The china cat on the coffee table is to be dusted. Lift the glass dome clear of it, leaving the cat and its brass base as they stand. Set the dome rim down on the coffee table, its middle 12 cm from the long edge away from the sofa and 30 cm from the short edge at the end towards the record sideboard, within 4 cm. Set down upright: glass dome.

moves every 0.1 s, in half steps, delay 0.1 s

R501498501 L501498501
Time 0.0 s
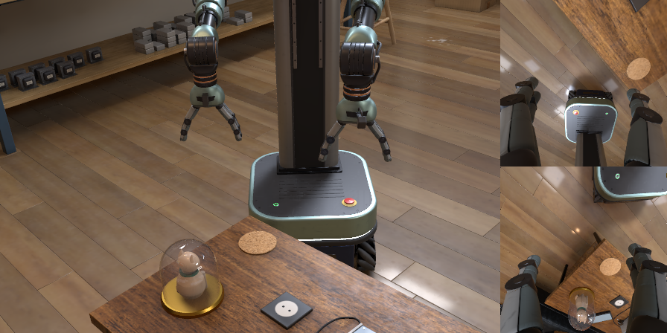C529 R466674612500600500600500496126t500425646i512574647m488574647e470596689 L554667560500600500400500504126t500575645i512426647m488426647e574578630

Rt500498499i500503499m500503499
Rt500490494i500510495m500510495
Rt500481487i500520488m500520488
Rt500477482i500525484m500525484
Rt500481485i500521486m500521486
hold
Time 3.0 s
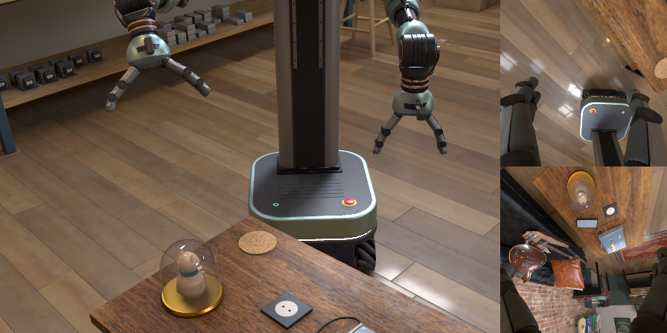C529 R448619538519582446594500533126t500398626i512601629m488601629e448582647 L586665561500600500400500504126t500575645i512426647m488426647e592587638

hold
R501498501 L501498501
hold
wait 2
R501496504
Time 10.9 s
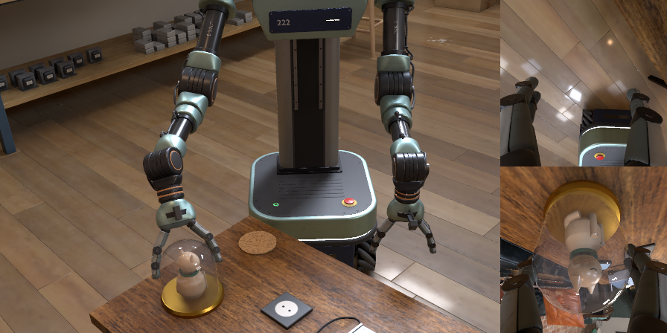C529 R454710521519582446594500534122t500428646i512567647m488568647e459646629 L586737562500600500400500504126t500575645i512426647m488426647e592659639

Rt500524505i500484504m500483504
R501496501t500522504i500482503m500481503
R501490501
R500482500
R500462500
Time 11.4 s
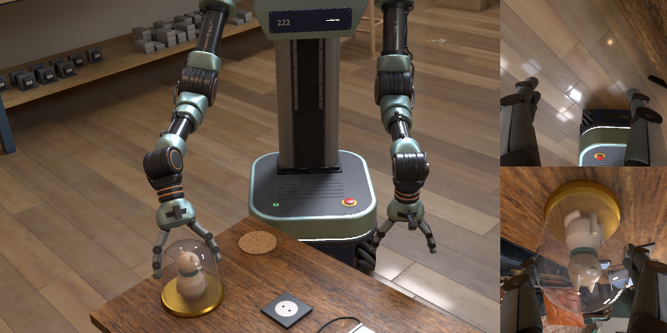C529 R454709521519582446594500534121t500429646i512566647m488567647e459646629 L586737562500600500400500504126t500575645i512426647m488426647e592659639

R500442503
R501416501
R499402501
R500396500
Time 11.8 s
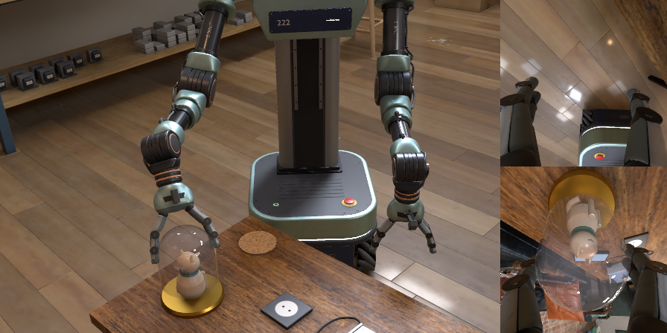C529 R454694521519582446594500534119t500430646i512565647m488567647e457647631 L586737562500600500400500504126t500575645i512426647m488426647e592659639

R501402501
R501422501
R499442501
R499470501
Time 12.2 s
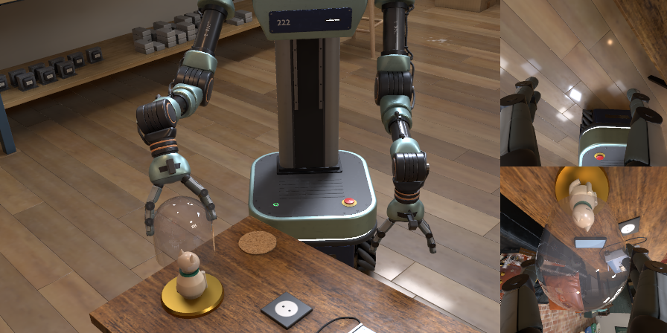C529 R454678521519582446594500534119t500430646i512565647m488567647e456645630 L586737562500600500400500504126t500575645i512426647m488426647e592659639

hold
R501496501
hold
R504496501
R517496503500498500500
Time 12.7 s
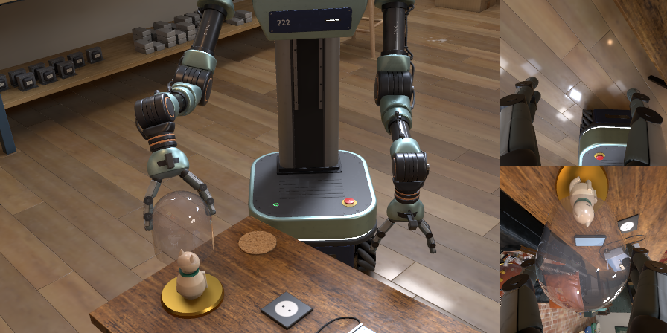C529 R454677521519582446594500534119t500430646i512565647m488567647e455645629 L586737562500600500400500504126t500575645i512426647m488426647e592659639

R534496508500496500500
R555496512500490500500
R574498514500486500500
R591498516500480500500
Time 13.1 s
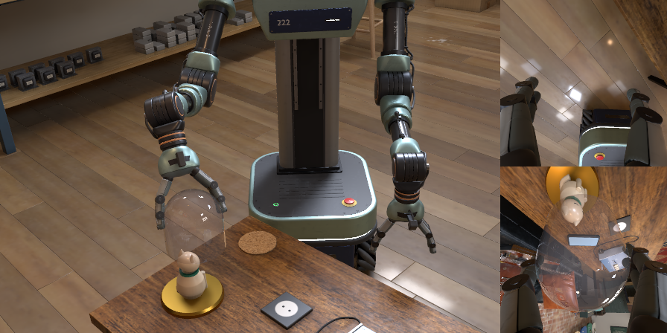C529 R464677522523582447592500540119t500430646i512565647m488567647e460647630 L586737562500600500400500504126t500575645i512426647m488426647e592659639

R602498519500474500500
R606498521500470500500
R605498519499468499500
R603504518499468499500
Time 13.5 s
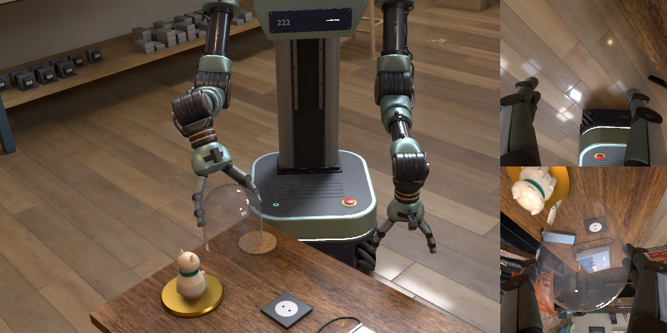C529 R485677526533582453582500557119t500430646i512565647m488567647e471650631 L586737562500600500400500504126t500575645i512426647m488426647e592659639

R602512519500468500500
R599522519501468499500
R595532518501468499500
R588550516500470500500
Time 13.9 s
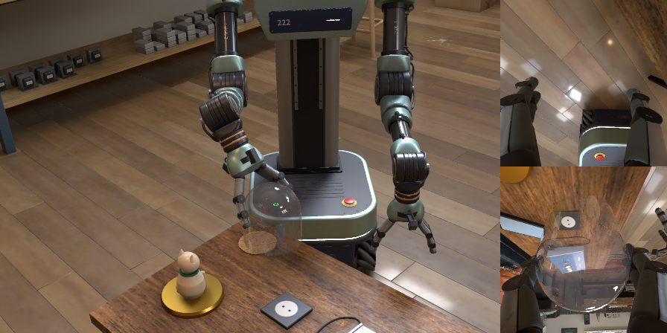C529 R506682530543582462567500574119t500430646i512565647m488567647e482650630 L586737562500600500400500504126t500575645i512426647m488426647e592659639

R578564512500472500500
R559580511500478500500
R541586507499484499500
R524586507499490499500
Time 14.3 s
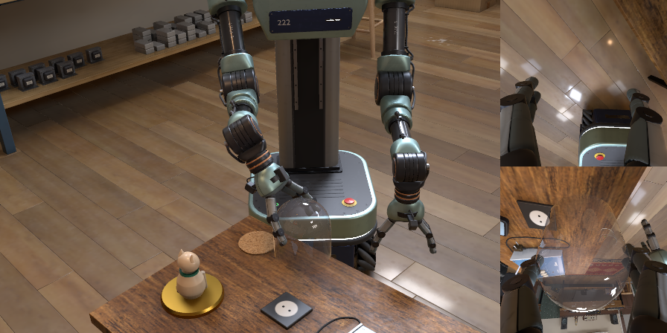C529 R519698532548582469554500584119t500430646i512565647m488567647e488649630 L586737562500600500400500504126t500575645i512426647m488426647e592659639

R510570504
R501550501
R499538501
R499524501
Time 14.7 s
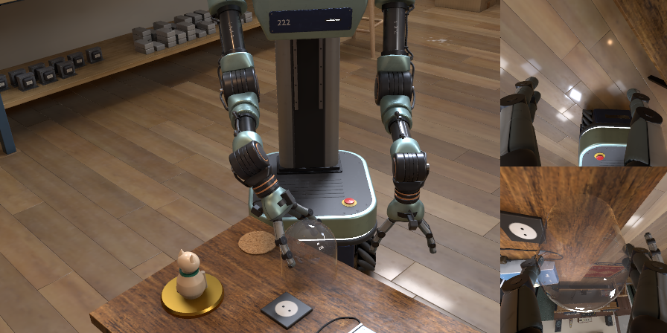C529 R521711532549582470552500585119t500430646i512565647m488567647e487648628 L586737562500600500400500504126t500575645i512426647m488426647e592659639

R500520503
hold
hold
hold
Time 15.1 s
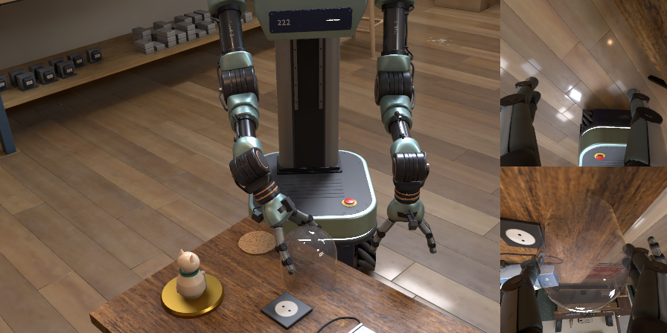C529 R521713532549582470552500585120t500430646i512565647m488567647e487647627 L586737562500600500400500504126t500575645i512426647m488426647e592659639

Rt500515503i500489502m500486503
Rt500505501i500496501m500495501
R500496503t500499500i500501500m500501500
R500494503t500498500i500502500m500502500
R500486500t500498500i500504500m500504500
R500474500t500497500i500504500m500504500
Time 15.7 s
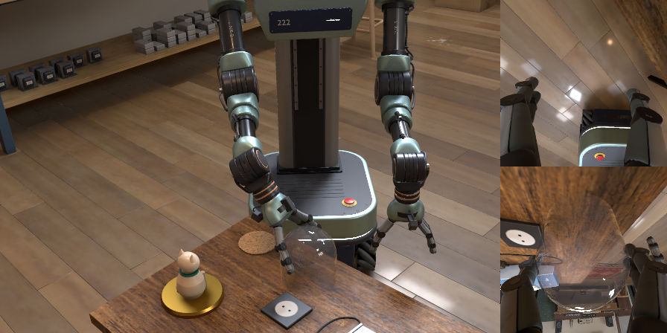C529 R521713532549582470552500585125t500427646i512568647m488570647e487648628 L586737562500600500400500504126t500575645i512426647m488426647e592659639

R501460501t500489495i500513496m500512496
R500448503t500482488i500520489m500519489
R501428501t500476482i500528484m500526484
R500412500t500480484i500524485m500523485
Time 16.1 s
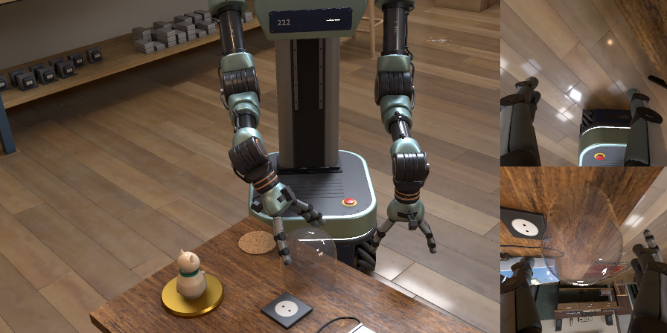C529 R521702532549582470553500585126t500411636i512586639m488587639e488649630 L586737562500600500400500504126t500575645i512426647m488426647e592659639

R500408500
R499414501
R501428501
R501450501i500501499
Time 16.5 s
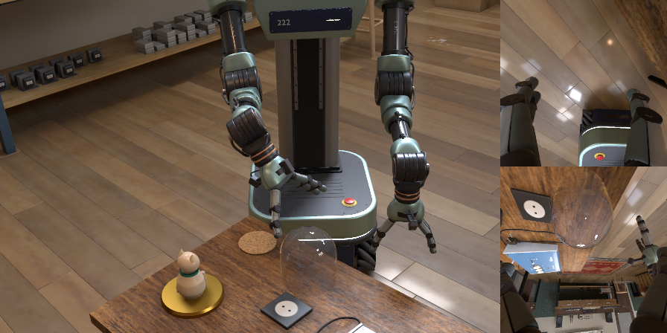C529 R521685532549582470553500585126t500398626i512602629m488602629e489648629 L586737562500600500400500504126t500575645i512426647m488426647e592659639

R501474501
hold
hold
hold
